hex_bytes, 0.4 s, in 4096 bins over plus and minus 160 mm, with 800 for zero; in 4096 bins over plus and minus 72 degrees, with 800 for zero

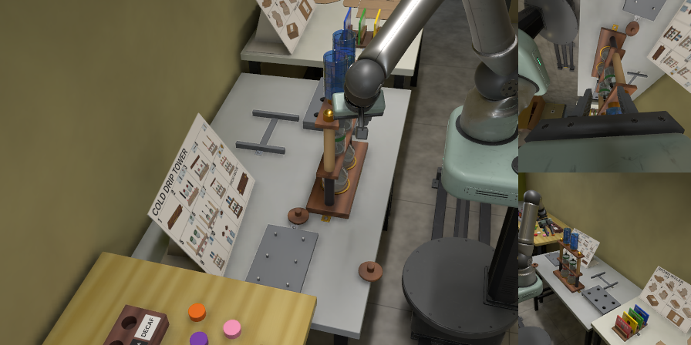R 155 839 1083, -2 86 50, -100 0 -3, 46. Camera 1217, -6 67 74, 100 8 0

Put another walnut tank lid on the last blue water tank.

A937BF92081A9D583DA08
